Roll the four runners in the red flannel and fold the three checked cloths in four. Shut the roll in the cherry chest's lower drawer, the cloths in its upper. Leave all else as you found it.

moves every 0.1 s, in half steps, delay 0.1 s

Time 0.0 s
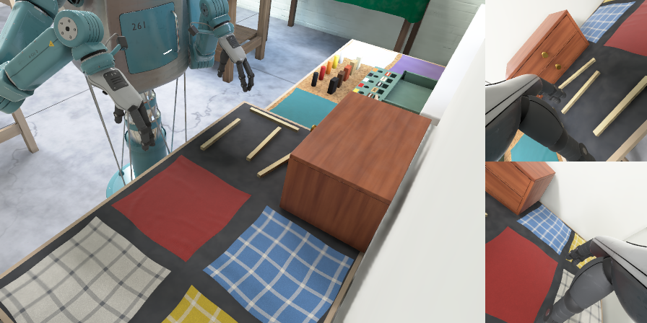C542 R447615400500600500573500432096t515488623i521606624m504606625e368606421 L501633494500600500426500568096t515512623i521394624m504394625e469641552

hold
Re513514507
Re531536520
Re545550529
Re553550531
Re556546533
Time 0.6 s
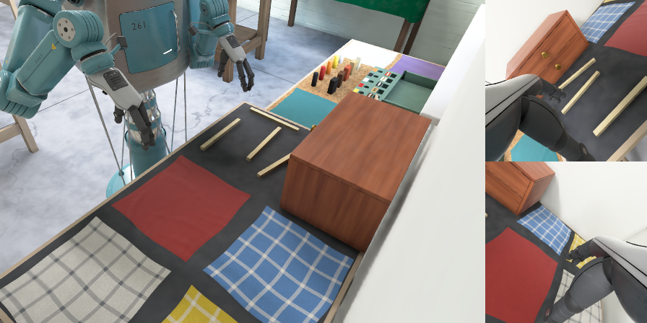C542 R447615400500600500574500432096t515488623i521606624m504606625e374613425 L501633494500600500426500568096t515512623i521394624m504394625e469641553

Re559542536
Re561536537
Re554526534
hold
hold
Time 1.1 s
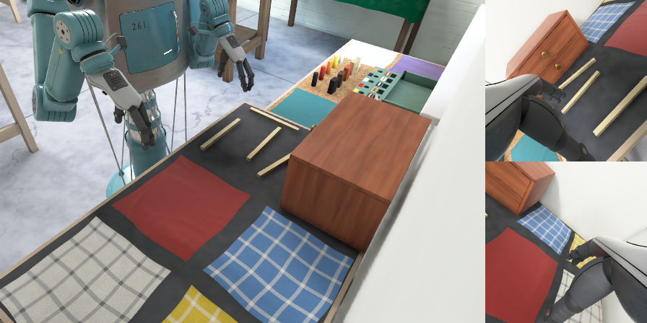C542 R447615400500600500574500432096t515488623i521606624m504606625e389623434 L501633494500600500426500568096t515512623i521394624m504394625e469641552

hold
hold
hold
B501497500
B504488500
B508475500
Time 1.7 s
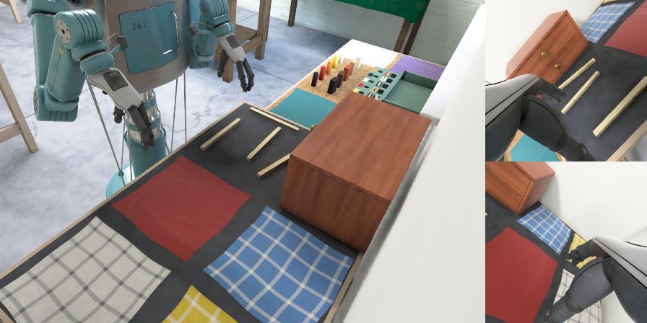C542 R447615400500600500573500432096t515488623i521606624m504606625e389624434 L501633493500600500426500568096t515512623i521394624m504394625e469641552

B512461500
B515451499
B517446499
B517446500
B516449500
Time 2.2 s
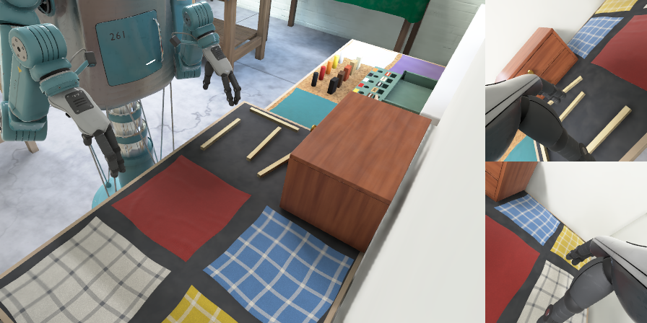C542 R436616376500600500573500432096t515488623i521606624m504606625e379623414 L489633470500600500427500568096t515512623i521394624m504394625e459641532

B514455500
B511466500
B507479500
hold
hold
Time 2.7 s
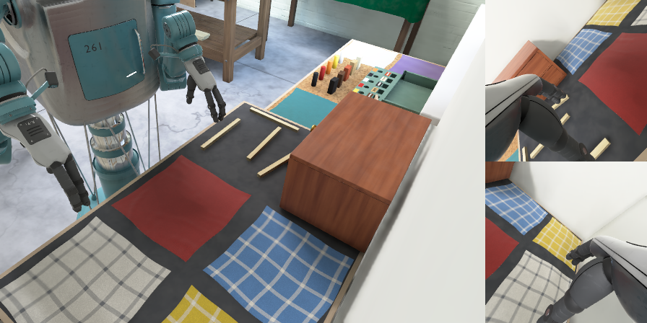C542 R427616358500600500573500432096t515488623i521606624m504606625e369624393 L481633451500600500427500568096t515512623i521394624m504394625e449641511

hold
hold
hold
hold
hold
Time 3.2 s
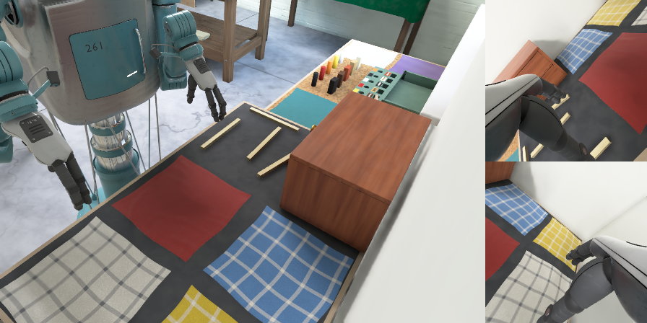C542 R427616359500600500573500432096t515488623i521606624m504606625e370624393 L481633452500600500427500568096t515512623i521394624m504394625e449641511

L507502505500504500500t500497501i500503501m500503500
L513504511500510500500t500492501i500508501m500509500e525502519
L524506521500520500500t500488501i500511501m500512500e546504538
L535508527500526500500t500488500i500512500m500512500e556502552
L540510531500530500500t500489500i500511500m500512500e557498560
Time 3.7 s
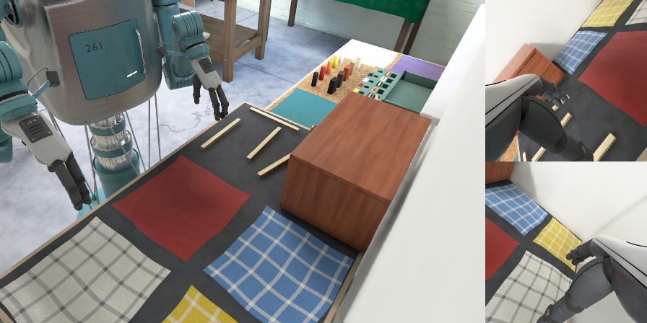C542 R427616359500600500573500432096t515488623i521606624m504606625e369624393 L485634455500600500434500575082t515502625i521405626m504404625e454641515

L541510534500532500500t500488500i500511500m500512500e558494565
L541512534500532500500t500487500i500511500m500512500e554492568
L541512534499532502500t500488500i500511500m500512500e544490560
L541510534499532502500t500490500i500511500m500511500
L541510534500530500500t500493500i500505500m500505500
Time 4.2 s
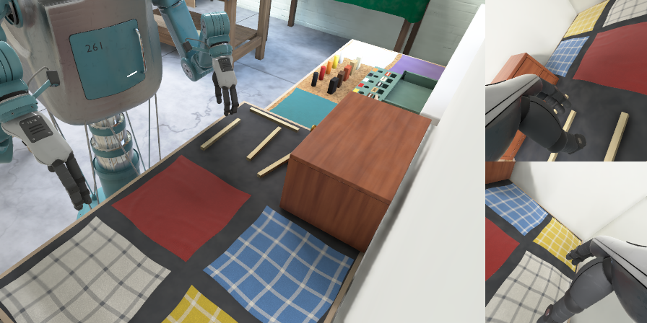C542 R427616359500600500573500432096t515488623i521606624m504606625e370624393 L496637464500600500459500591046t515484624i521423626m504423625e469640531

L539510533500530500500t500498500i500504500m500504500
L539512533500532500500t500501500i500501500m500501500
L542512532500532500500t500493498i500507498m500504499
L543512534500530500500t500498500i500501500m500501500
L541510534500530500500t500493499i500504499m500502499
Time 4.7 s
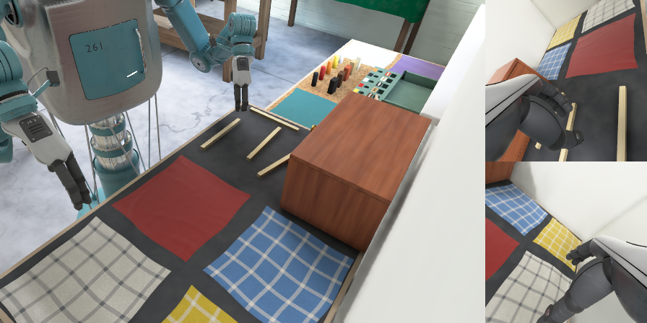C542 R427615359500600500573500432096t515488623i521606624m504606625e370624393 L507640473500600500487500599032t515477624i521431625m504430625e475636542

L541510534500532500500t500502501i500498501m500499501
L542510532500532500500m500499500
L542510532500532500500
L541510534500530500500t500501500i500499500e536466530
L541510534500530500500e536464530
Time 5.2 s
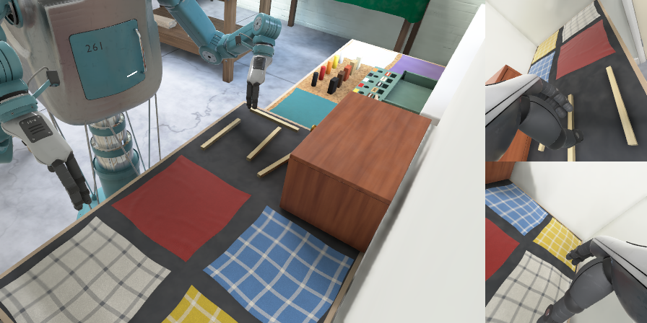C542 R427616359500600500573500432096t515488623i521606624m504606625e370624393 L518642482500600500516500599033t515478625i521429626m504429625e483630549

L541512534500532500500e533470516
L539514533500532500500e530474506
L541524534500530500500e531466515
L543536534500530500500e529466514
L543548534501528498500
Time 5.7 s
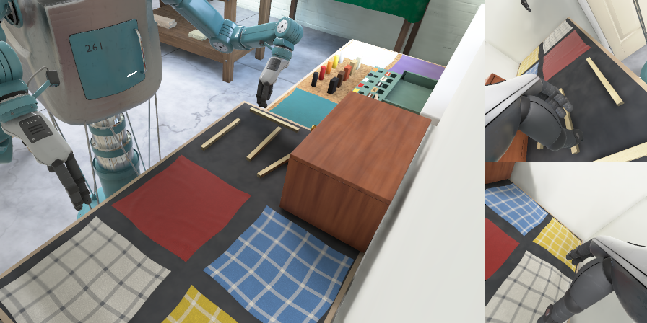C542 R427615358500600500573500432096t515488623i521606624m504606625e370624393 L529647491500600499543501590034t515478624i521429625m504429625e492622554

L539556533501526498500
L531546526503520499500
L520530516500512500500
L510514508500506500500
hold
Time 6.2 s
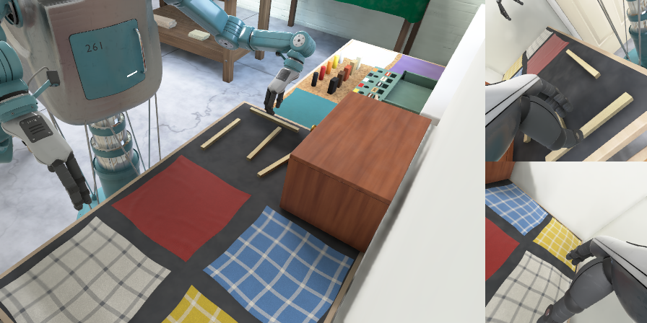C542 R427616359500600500573500432096t515488623i521606624m504606625e369624393 L537658497499600500559501581034t515478624i521429625m504429625e497618553

L500500500
hold
hold
L500504500
L500506500
L500508500
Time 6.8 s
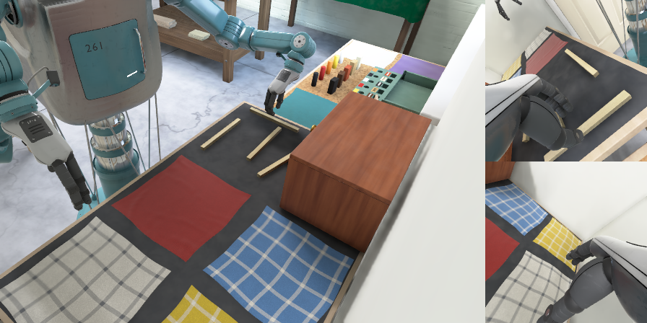C542 R427615359500600500573500432096t515488623i521606624m504606625e369624393 L537659497500600500559500580034t515478624i521429625m504429625e497617552

L500510500
L500512500
L500512500
L500512500
L499512502
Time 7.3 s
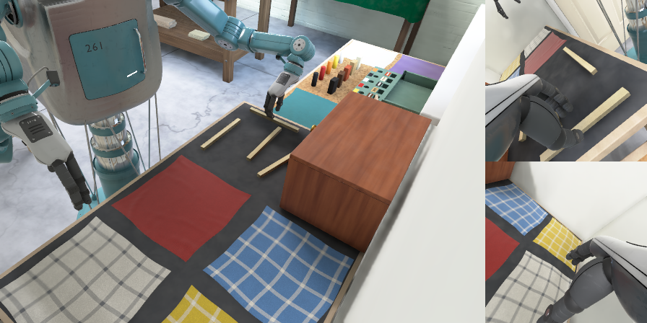C542 R427616359500600500573500432096t515488623i521606624m504606625e369624393 L537661497499600500559500580034t515478624i521429625m504429625e496618552

L501512503
L502512501
L500508500
L500506500
L500506500
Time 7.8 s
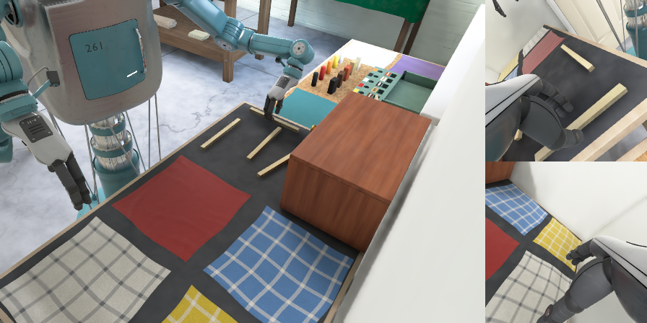C542 R427616359500600500573500432096t515488623i521606624m504606625e369624393 L537664498499600500559500580034t515478624i521429625m504429625e496619552

L501506498
L500506500
L500504500
L500506500
L500506500
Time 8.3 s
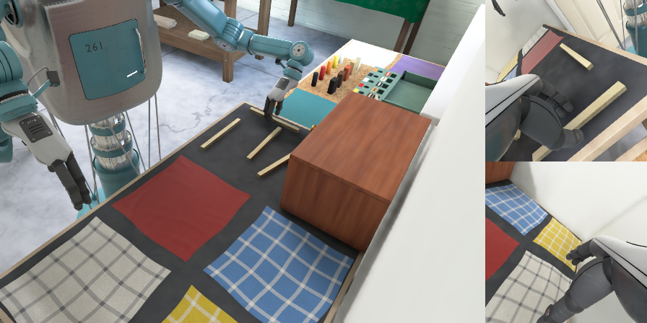C542 R427615359500600500573500432096t515488623i521606624m504606625e369624393 L538666498500600500559500580034t515478624i521429625m504429625e496619551

L500506500
L500504500
L500504500
L500506500
L500506500
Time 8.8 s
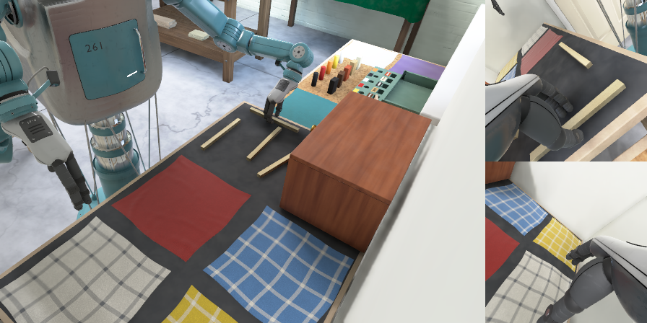C542 R427616359500600500573500432096t515488623i521606624m504606625e369624393 L538667498499600500559500580034t515478624i521429625m504429625e496619551

L500506500
hold
L500502500
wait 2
Lt500495500i500505500m500504500
hold
Lt500495500i500505500m500504500
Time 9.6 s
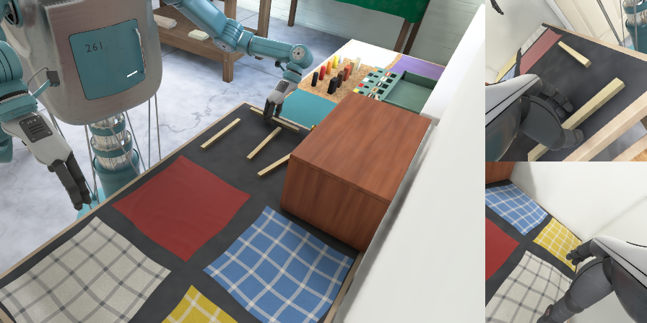C542 R427616359500600500573500432096t515488623i521606624m504606625e369624393 L538668498500600500559500580032t515477624i521430625m504430625e495619551

Lt500495500i500505500m500504500
Lt500495500i500505500m500504500
Lt500495500i500506500m500504500
Lt500495500i500506500m500504500
Lt500495500i500506500m500504501
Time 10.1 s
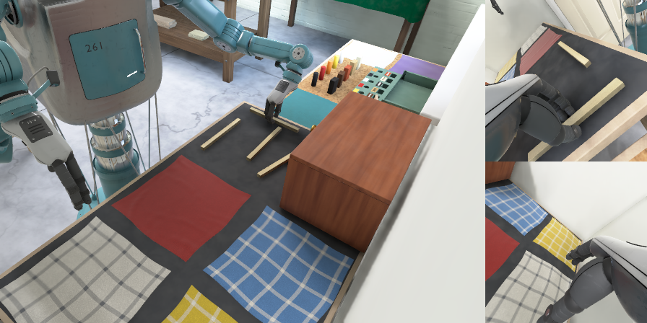C542 R427616359500600500573500432096t515488623i521606624m504606625e369624393 L538668498500600500559500580017t515470625i521439626m504436625e495619551

Lt500495500i500506500m500504501
Lt500499499i500501499m500505500
Lm500506499
Lt500497499i500502499m500501499
Lt500490498i500507499m500501499
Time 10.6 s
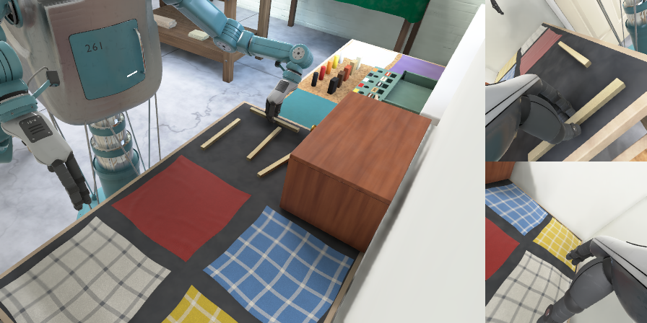C542 R427616359500600500573500432096t515488623i521606624m504606625e369624393 L538668498500600500559500580011t515469625i521442626m504442626e495619551

Lt501484496i499511497m500503498
Lt501481494i499513496m500505498
Li499513495
hold
L500500500m500505498
